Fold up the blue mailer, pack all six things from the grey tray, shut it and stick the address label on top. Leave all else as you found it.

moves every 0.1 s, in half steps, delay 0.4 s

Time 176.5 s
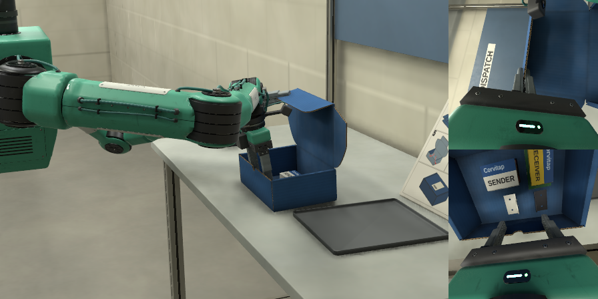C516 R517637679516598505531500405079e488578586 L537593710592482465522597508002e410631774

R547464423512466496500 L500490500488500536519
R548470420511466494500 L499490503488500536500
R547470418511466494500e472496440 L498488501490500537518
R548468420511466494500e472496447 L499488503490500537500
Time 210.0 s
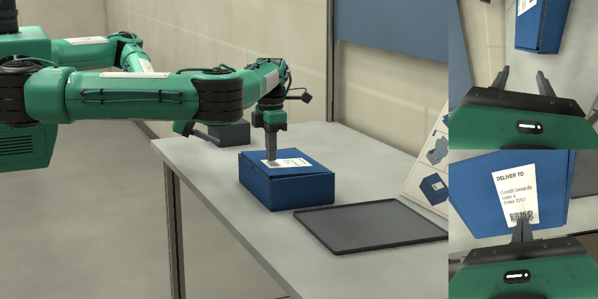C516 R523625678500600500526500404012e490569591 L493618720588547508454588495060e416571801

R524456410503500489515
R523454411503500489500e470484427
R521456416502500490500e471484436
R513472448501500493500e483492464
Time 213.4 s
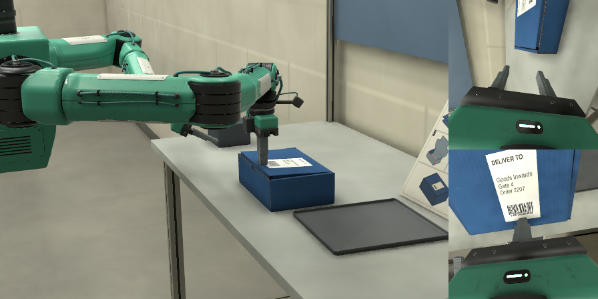C516 R517629677501600500527500404000e489571589 L492617720588547509453588496060e416571801

R509466470512500493500e490484451 L540516503469506523500e488500507
R518476440523500488500 L535516502469506523482e489492508
R524490426530500484500 L530518500469506523500e489496508
R525496423530500484500 L530524500469506523494
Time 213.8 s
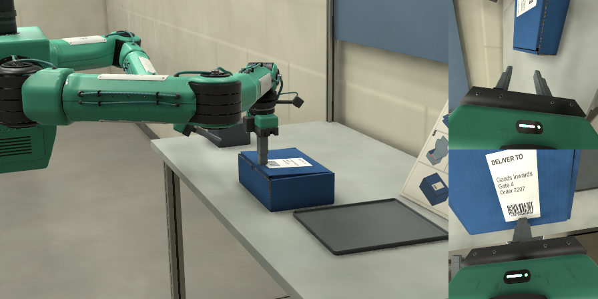C516 R517628677500600500527500404000e489570590 L495618720586551505449586491037e415571801

R527496427530500484500 L529542503471506522500
R527496431530500484500 L521562505473504521500
R524502435530500484500 L511578503475504520500
R519512442528500485500 L500580500477504517500
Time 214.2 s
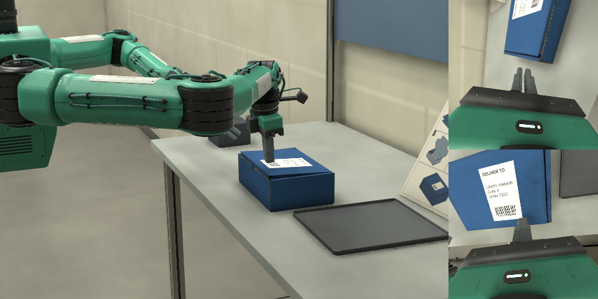C516 R521625665509598517528514405000e485569573 L503623721575565488435572475000e412570804

R512534459528500485500 L497552499485502510500
R506556474529500487500
R501570488527498488500e466536466 L497500499
R497570499525500487500e474534477 L497498499
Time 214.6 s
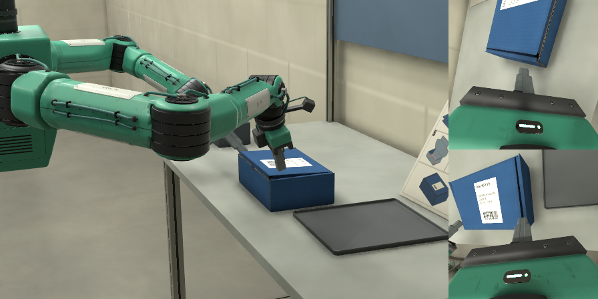C516 R527625651520591538530531410000e474574551 L507637721564572472424555465000e412575804

R493544513516500492500e492524498 L502498490e512496493
R490514524 L503498480e521496484
R492498523 L503498480
R492498515 L502500487
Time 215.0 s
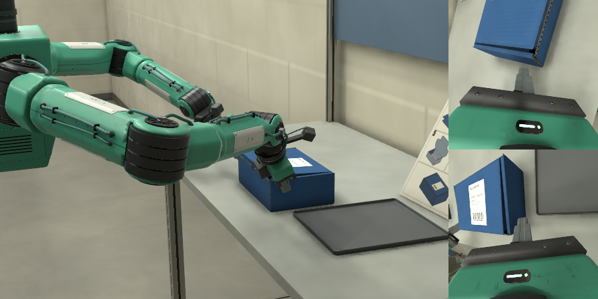C516 R529638646528579555535545418000e465581539 L507641721562572469422551463000e411578804

L501498493
R497498504
hold
hold
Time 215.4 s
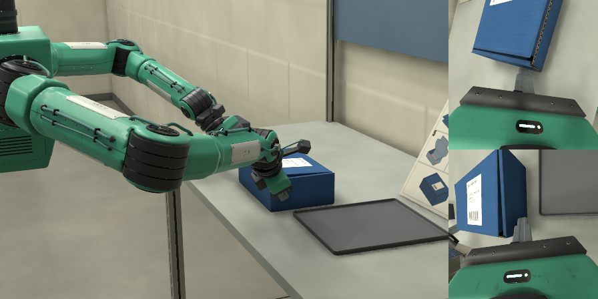C516 R528642650530575559536548420000e464584539 L508641718562572469422551463000e414578802

R497494504 L498496496498502501500
R499490507498500505500 L500492496498502505500
R505478509495500516500 L505478497495500516500
R511466508494500526500 L512466501492500527500
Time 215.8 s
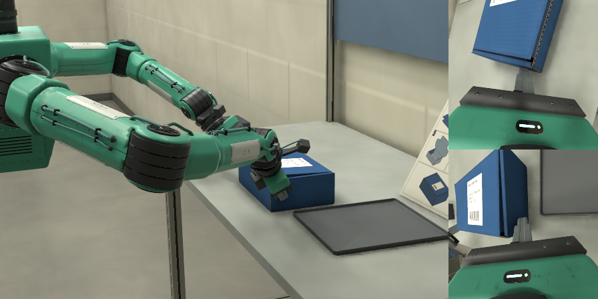C516 R528642650530576558536548420000e465584540 L508642717562572469422551463000e415578801

R515460510492500532500 L517460502490500532500
R516460509491500534500 L519458501490500532500
R517462511491500534500 L520460503490500532500
R520464512491500534500 L520460503488500533500
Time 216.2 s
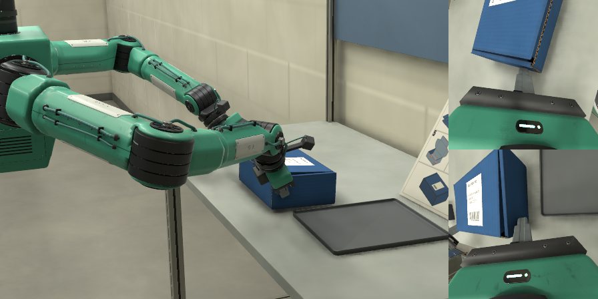C516 R529639651524579556532548418000e466584541 L509639717556576467418543462000e416574800

R523466513491500534500e541482564 L522462504488500533500e536496465
R523466513491500534500 L526464502488502533500e541498458
R525468514491500534500 L529466503488502533500e543502452
R525472514491500534500 L530468505488500533500
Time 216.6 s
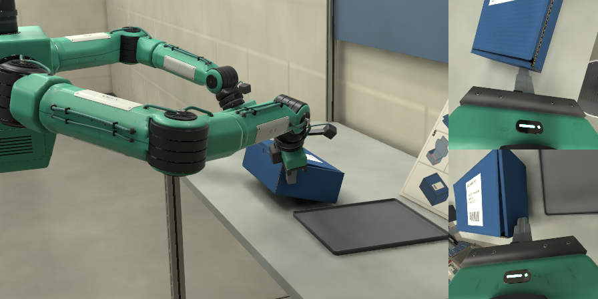C516 R533631652504586551520549415000e473580550 L514632718536585462411520459000e421567796

R528476514491500534500 L530472505490500532500
R526476515492500532500 L529474503489500531500
R516484512495500521500 L516484500492500520500
L505492497
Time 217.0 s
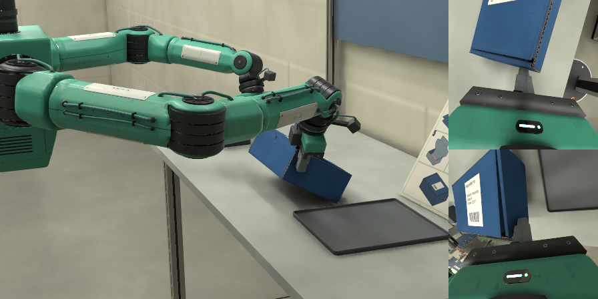C516 R539625654482588545507546412000e481577563 L519625720514588455409494459000e428566789

hold
hold
hold
hold
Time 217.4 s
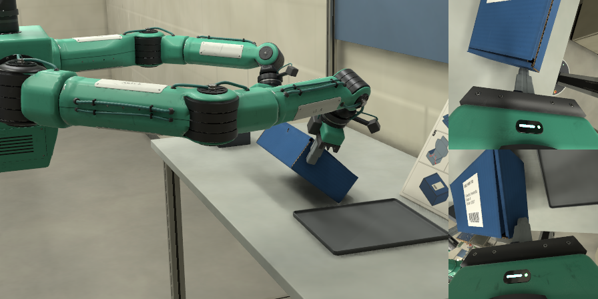C516 R544621655466585540499542409000e487575578 L525622722498587451412475460000e436567778

R483508502506500486500 L483508493503500485500
R467518497509500470500 L468518487506500469500
R458522493511500465500 L458520486508500464500e456498562
R459520495511500465500 L461520487508500464500e459494551
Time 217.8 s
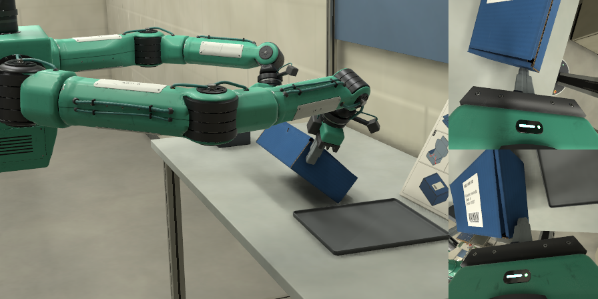C516 R544621655466585540500542409000e487575579 L525621721498587451412476460000e437567777

R464526497512500464500 L467528488508500464500e463498545
R469530496512500464500 L469532489508502464500e469502535
R469532496511500465500e482514466 L471534488510502463500e472500529
R470532495511498465500 L472534490510500463500
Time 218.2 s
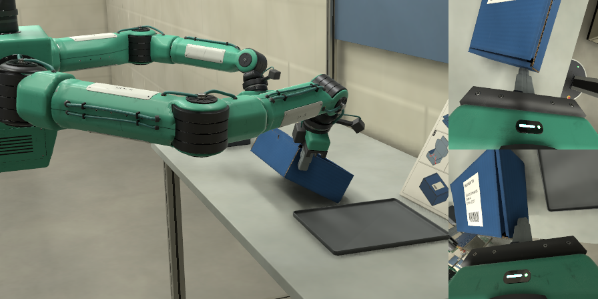C516 R538625654484588545508546412000e482577566 L519625720516588456409496459000e430567787

R474532498512498464500 L475534491508500464500
R475534500513500466500 L476534490509502466500
R480528501510500472500 L480532492507502471500
R485520501508500480500 L486524491504502478500
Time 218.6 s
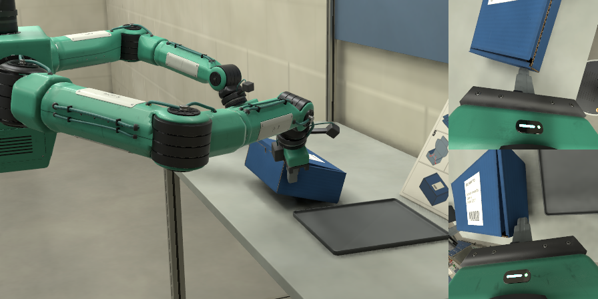C516 R532633652507586550521548415000e474579551 L513633718539584463411523460000e422565795

R490514503506498486500 L490516494502502483500
R492510502505498488500 L492510498501502488500e495520503
R500504487 L490504512e490504507
R505494470500500500500 L487496530e480490518
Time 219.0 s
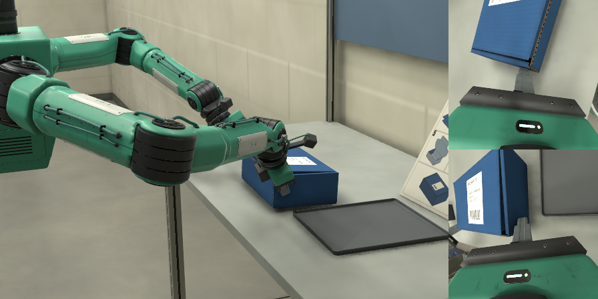C516 R528639651525579556532548418000e467582542 L509639717557576468419545462000e418568799

R506456474488502507500e494502492 L489462538e475470520
R502416490475500513500e528454523 L489424531500500500520e477450521
R495410512468500517500 L477410524e470444521
R491422530464500517500 L463414524500500500540e460448526
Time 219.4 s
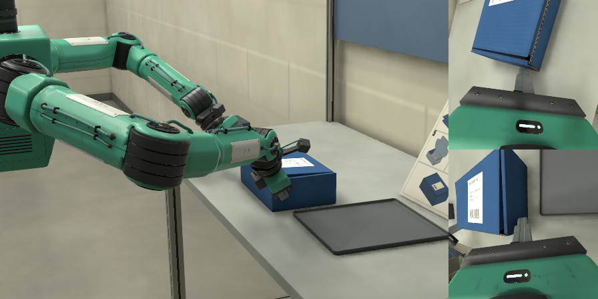C516 R528642649530575558536548420000e464583539 L508641719561572468422550463000e415572801

R477450555464500517500 L448414521500500500540e450450529
R471476572464500517500 L440426519
R465490582465500519500 L458454511
R465492582465500519500 L484482504
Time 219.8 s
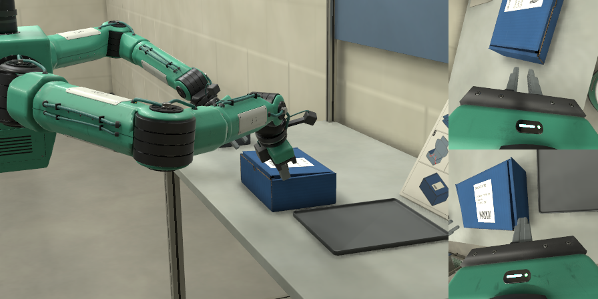C516 R528627648522587544532537412000e468576542 L504627725562572468422550463030e409564806

R467496579464500517500 L497498499500500500500
R471502572466500516500
R477522551478500510500
R487542523491500505500
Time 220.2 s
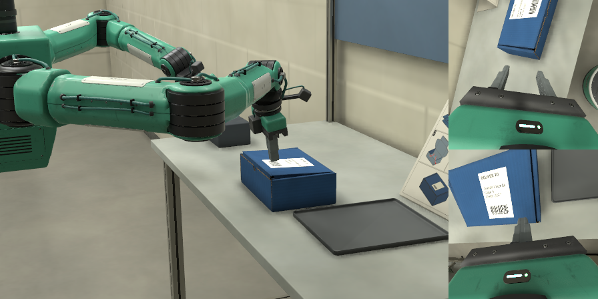C516 R522621663510597520528517406000e481569563 L494614728562572468422550463060e399556812

R495542503
R498532496e501512506
R499520498
R497516499
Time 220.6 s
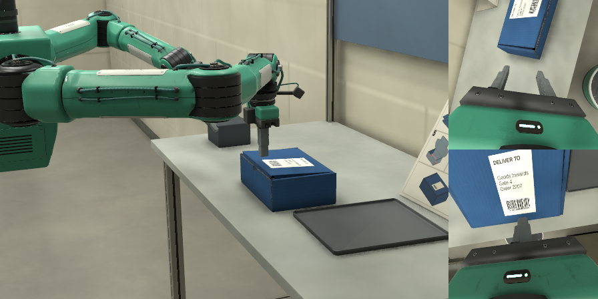C516 R517625676501600500527500404000e489566587 L495614728562572468422550463060e399556812

R497512499 L499498498
hold
hold
hold
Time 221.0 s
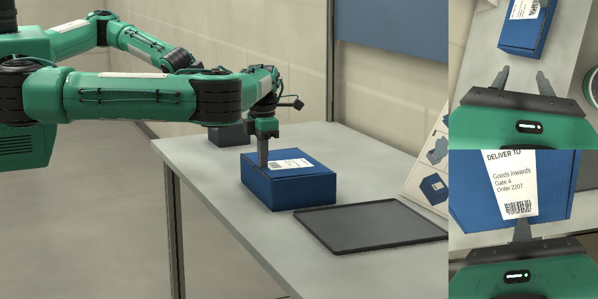C516 R517631676500600500527500404000e489569588 L494614728562572468422550463060e398555812

R500464496
R501432488500500500516
R504422466502500495500
R505434441502500492531
R508444421503500489500e480472429
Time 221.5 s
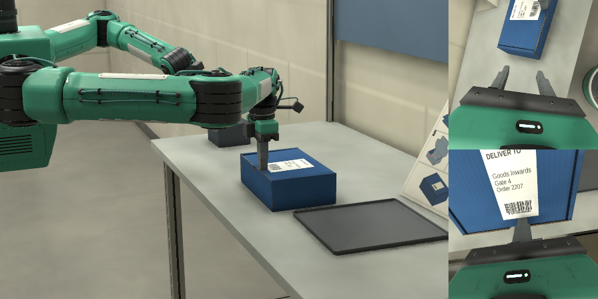C516 R517632676500600500528500404000e489570588 L495614728562572468422550463060e399555812

R509454411503500489522e474476418
R510458408503502489500e469484417
R510456408503502489523e465486417
R507460408502500487500e460490421
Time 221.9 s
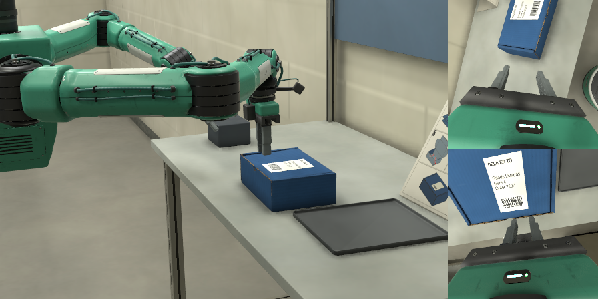C516 R518618670503600501527500404036e487564581 L495614728562572468422550463060e399555812

R508458417502500487500
R503474446
R500488479
hold
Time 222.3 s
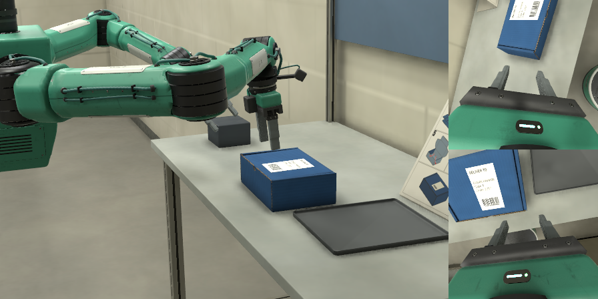C516 R520609650511599504527500404079e481560562 L495614728561572468422550463060e399555812

hold
hold
hold
hold
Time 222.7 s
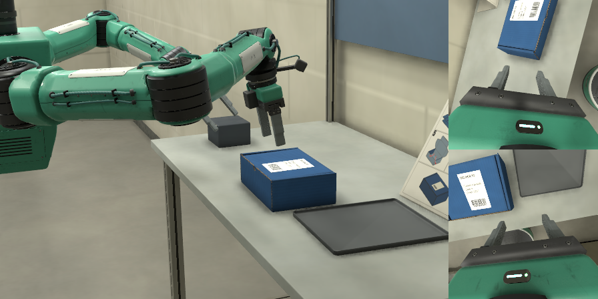C516 R521604639517598505527500404080e475559552 L495614728562572469422551463060e398556812

hold
hold
hold
hold
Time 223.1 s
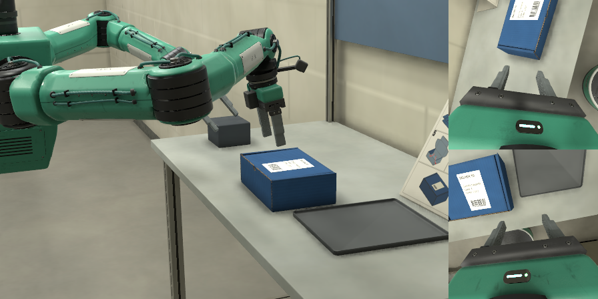C516 R521604639517598505527500404080e475559552 L495614728562572468422550463060e399556812

hold
hold
hold
hold
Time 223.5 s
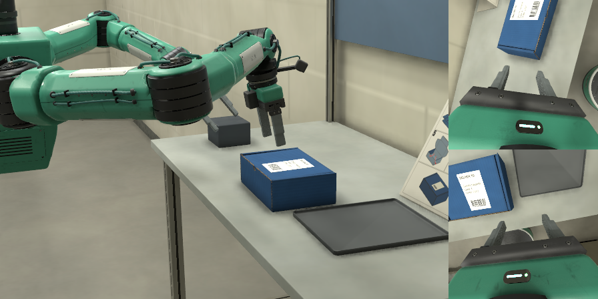C516 R521604639517598505527500404080e475559552 L495614728562572468422550463060e399556812

hold
hold
hold
hold
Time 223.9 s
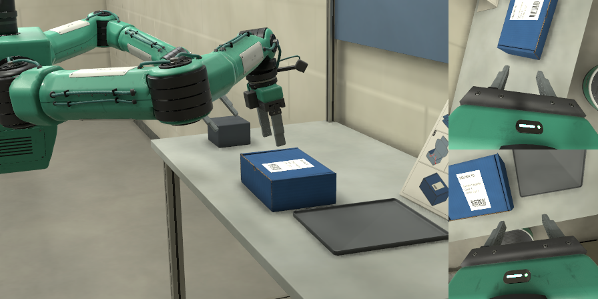C516 R521604639517598505527500404080e475559552 L495614728562572468422550463060e399556812

done
